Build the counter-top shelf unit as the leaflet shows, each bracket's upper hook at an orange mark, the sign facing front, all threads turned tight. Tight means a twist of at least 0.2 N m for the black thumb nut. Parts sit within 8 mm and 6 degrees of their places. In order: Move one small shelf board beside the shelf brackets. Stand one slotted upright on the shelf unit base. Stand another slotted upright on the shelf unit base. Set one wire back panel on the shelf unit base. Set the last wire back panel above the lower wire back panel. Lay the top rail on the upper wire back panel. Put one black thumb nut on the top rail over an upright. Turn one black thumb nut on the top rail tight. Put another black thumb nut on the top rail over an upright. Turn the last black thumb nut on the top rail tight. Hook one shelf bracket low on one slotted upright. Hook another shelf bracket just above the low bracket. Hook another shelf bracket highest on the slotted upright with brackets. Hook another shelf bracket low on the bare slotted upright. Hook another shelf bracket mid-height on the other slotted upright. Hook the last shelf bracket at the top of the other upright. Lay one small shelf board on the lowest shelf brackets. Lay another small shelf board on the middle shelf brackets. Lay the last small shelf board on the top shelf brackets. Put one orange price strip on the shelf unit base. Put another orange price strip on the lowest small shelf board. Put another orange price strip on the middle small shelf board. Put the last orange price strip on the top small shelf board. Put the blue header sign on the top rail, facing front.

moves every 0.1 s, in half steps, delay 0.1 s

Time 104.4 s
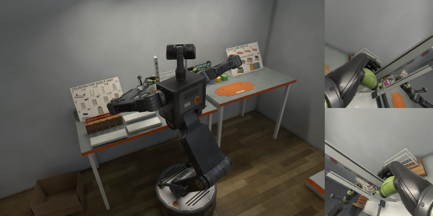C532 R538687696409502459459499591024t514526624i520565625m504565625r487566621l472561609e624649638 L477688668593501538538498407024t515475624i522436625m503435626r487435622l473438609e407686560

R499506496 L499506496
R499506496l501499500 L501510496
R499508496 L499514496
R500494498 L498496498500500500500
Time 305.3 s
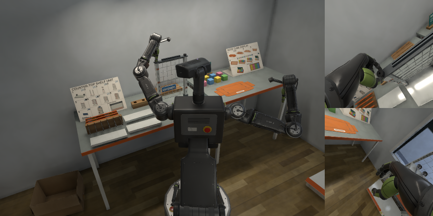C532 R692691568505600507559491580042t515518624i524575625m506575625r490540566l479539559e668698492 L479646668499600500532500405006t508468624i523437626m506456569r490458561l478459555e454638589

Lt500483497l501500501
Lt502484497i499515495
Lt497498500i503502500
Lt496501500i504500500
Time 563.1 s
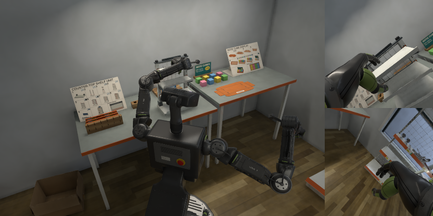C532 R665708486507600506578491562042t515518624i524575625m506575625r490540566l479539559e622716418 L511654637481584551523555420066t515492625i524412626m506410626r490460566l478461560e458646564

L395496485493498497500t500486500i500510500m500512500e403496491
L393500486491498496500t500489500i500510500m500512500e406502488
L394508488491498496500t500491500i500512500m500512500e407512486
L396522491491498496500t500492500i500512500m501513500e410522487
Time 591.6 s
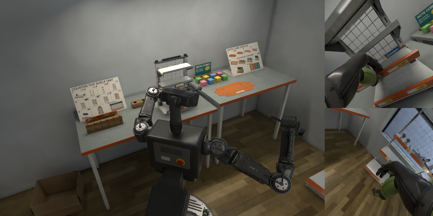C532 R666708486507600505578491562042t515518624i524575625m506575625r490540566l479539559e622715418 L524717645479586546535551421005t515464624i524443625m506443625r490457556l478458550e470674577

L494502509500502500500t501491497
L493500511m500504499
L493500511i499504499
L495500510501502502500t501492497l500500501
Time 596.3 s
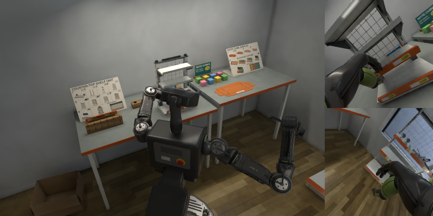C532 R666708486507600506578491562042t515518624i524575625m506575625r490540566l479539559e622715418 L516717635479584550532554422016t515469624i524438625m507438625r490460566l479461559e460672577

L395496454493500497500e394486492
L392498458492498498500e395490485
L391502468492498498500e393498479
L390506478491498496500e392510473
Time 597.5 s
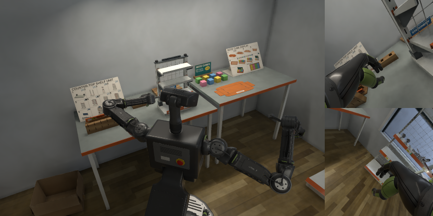C532 R665708486507600506578491562042t515518624i524575625m506575625r490540566l479539559e622716418 L443724630485592536536539415016t515469624i524438625m507438625r490460566l479461559e396683552

L391518518493500497500
L391518518493500497500
L391518518493500497500
L391518518494498499500
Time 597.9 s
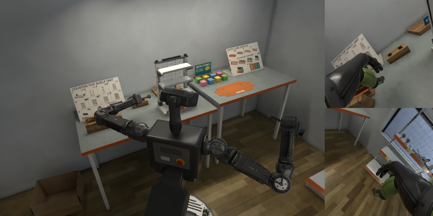C532 R665708486507600506578491562042t515518624i524575625m506575625r490540566l479539559e622716418 L420728633487594531537534413016t515469624i524438625m507438625r490460566l479461559e386692539

L390518516496498498500
L393518516495500496500
L391518518493500497500
L391516518494500499500e495514480
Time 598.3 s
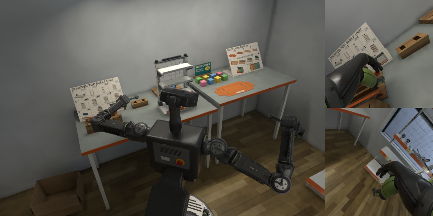C532 R665708486507600506578491562042t515518624i524575625m506575625r490540566l479539559e622716418 L399732636488596527538529412016t515469624i524438625m507438625r490460566l479461559e383696531

L391516513494500499500e498514485
L393516509495498496500e498510492
L391516506495498496500
L392518503494500499500
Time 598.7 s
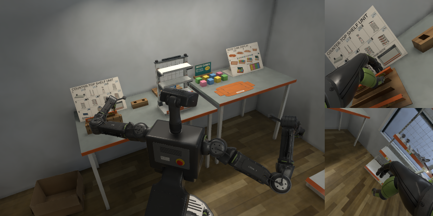C532 R665708486507600506578491562042t515518624i524575625m506575625r490540566l479539559e622716418 L375736638491597522539524411016t515469624i524438625m507438625r490460566l479461559e382698529

L394520499494500499500
L404524496494500499500
L421524494496500500500
L444516497
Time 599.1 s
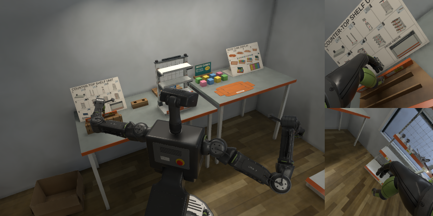C532 R665708486507600506578491562042t515518624i524575625m506575625r490540566l479539559e622716418 L353741637493598518539519410016t515469624i524438625m507438625r490460566l479461559e383696532

L470508497498498501500
hold
L501498502
hold
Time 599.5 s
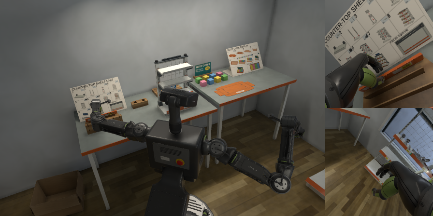C532 R665708486507600506578491562042t515518624i524575625m506575625r490540566l479539559e622716418 L351742637492598517540519410016t515469624i524438625m507438625r490460566l479461559e384695534

hold
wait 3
L506498501
hold
hold
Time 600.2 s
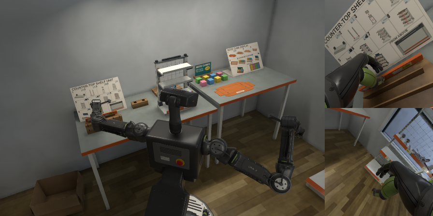C532 R665708486507600506578491562042t515518624i524575625m506575625r490540566l479539559e622716418 L351742637492598517540519410016t515469624i524438625m507438625r490460566l479461559e384695533

hold
L503502501
L505504504500502500500
L506506506499502503500
L506508506499502503500
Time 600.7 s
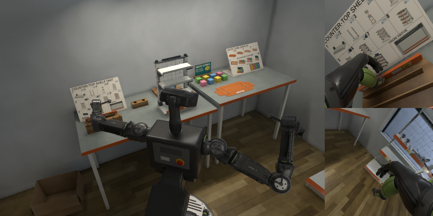C532 R665708486507600506578491562042t515518624i524575625m506575625r490540566l479539559e622716418 L352743637492598518539519410016t515469624i524438625m507438625r490460566l479461559e384695534

L505510504501502502500
L504510502
L503508501
L500508500
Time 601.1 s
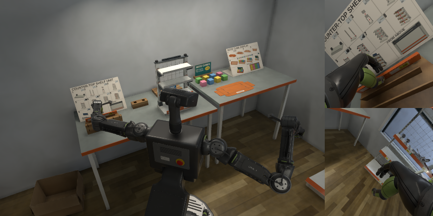C532 R665708486507600506578491562042t515518624i524575625m506575625r490540566l479539559e622716418 L352745638491598518538520410016t515469624i524438625m507438625r490460566l479461559e384695534

L501510502
L501510502
L501508502
L501506502
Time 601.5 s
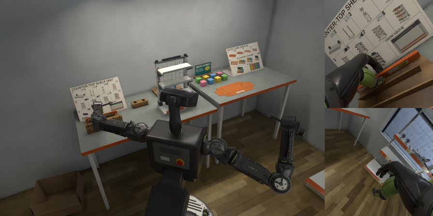C532 R665708486507600506578491562042t515518624i524575625m506575625r490540566l479539559e622716418 L352747638491598518538520410016t515469624i524438625m507438625r490460566l479461559e384695534

hold
L503498501
hold
hold
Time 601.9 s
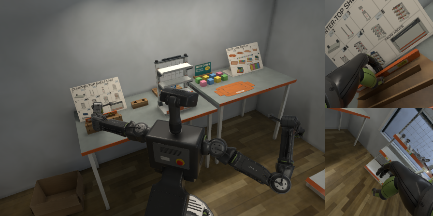C532 R665708486507600506578491562042t515518624i524575625m506575625r490540566l479539559e622716418 L352748638491598518538520410016t515469624i524438625m507438625r490460566l479461559e384695534

Lt500497500i500503500m500504500
Lt500495500i500505500m500505500
Li500505500m500505500
Lt500496500i500505500m500506500
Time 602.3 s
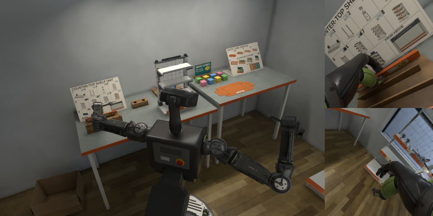C532 R665708486507600506578491562042t515518624i524575625m506575625r490540566l479539559e622716418 L352748638491598518538520410009t515465624i524441626m507441626r490460566l479461559e384695534

Lt500496500i500501500m500500499
Lt500498499i500502499m499502499
Lt500494498i499504499m499504498r500500499l500500499
Lt501491497i499506498m499507498r500500497l501500497
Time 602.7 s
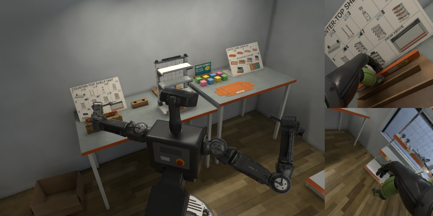C532 R665708486507600506578491562042t515518624i524575625m506575625r490540566l479539559e622716418 L352748638491598518538520410007t515464624i524442626m506442626r490460566l478461559e384695534

Lt501490497i499507498m500507497
Lt501489497m500507497r500500497
Lr500500497l501499497
L502488499
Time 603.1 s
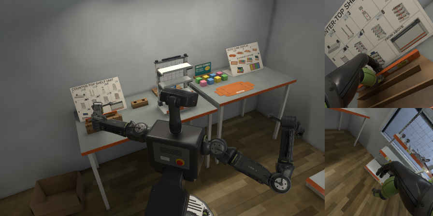C532 R665708486507600506578491562042t515518624i524575625m506575625r490540566l479539559e622716418 L352748638491598518538520410005t515463624i524443626m507443626r490460562l479461556e384695534

L503476501r500500497
L503468501i498507497r500500497l500500498
L503466501
L500464500
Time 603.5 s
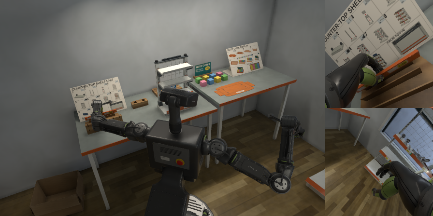C532 R665708486507600506578491562042t515518624i524575625m506575625r490540566l479539559e622716418 L352742638491598518538520410005t515464625i524444625m507443625r491460559l479460553e384695534

L503460501t501489496i499505498r499499498l500499498
L520452497
L545444493
L570446488501500502500
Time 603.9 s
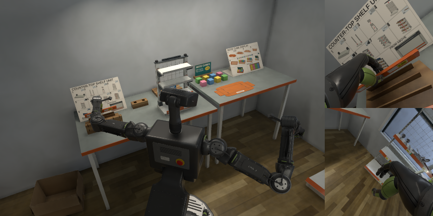C532 R665708486507600506578491562042t515518624i524575625m506575625r490540566l479539559e622716418 L358731637491598518538521410005t515464624i524444625m507444625r490459557l479459551e383696531

L590454482504500502500t501488496m499505498r500498499l500499499
L599460482
L602460482503500501500
L603462484503500501500e500508493
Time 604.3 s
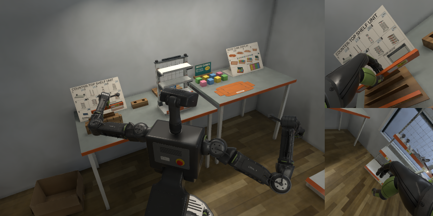C532 R665708486507600506578491562042t515518624i524575625m506575625r490540566l479539559e622716418 L379722632489597522538524411005t515464624i524443625m506444625r490457556l478458550e381698526

L603464481503500501500e502506503
L603462481503500501500
L602464482503502501500
L603466484503502501500
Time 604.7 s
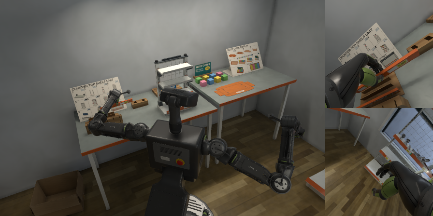C532 R665708486507600506578491562042t515518624i524575625m506575625r490540566l479539559e622715418 L398714629488596525538528412005t515464624i524443625m506444625r490457556l478458550e382698528

L604468483503500501500
L606470485503500501500
L604472486502500503500
L603470484504500502500
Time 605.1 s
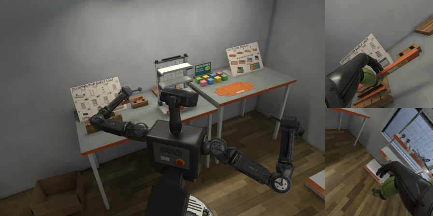C532 R665708486507600506578491562042t515518624i524575625m506575625r490540566l479539559e622716418 L420708625487595528538531413005t515464624i524443625m506444625r490457556l478458550e385692535

L604470483503500501500
L604470483503500501500e538450554
L603472484504500502500e545444554
L601470485504500502500
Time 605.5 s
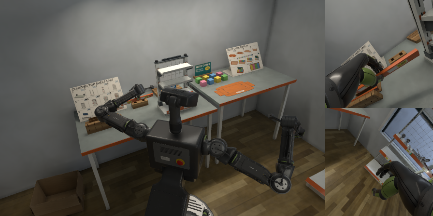C532 R665708486507600506578491562042t515518624i524575625m506575625r490540566l479539559e622716418 L443701621485594532538535414005t515464624i524443625m506444625r490457556l478458550e393682547

L604472486503500501500
L605470492504500502500
L604472497504500502500
L603474507506500501500e586448548
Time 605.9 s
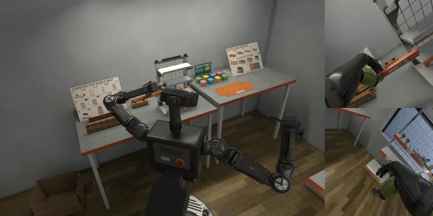C532 R665708486507600506578491562042t515518624i524575625m506575625r490540566l479539559e622716418 L465695619484592535537538415005t515464624i524443625m506444625r490457556l478458550e408670560

L603476514506500501500
L602476522506500501500
L600480525506500501500
L599480531506502501500e601474527
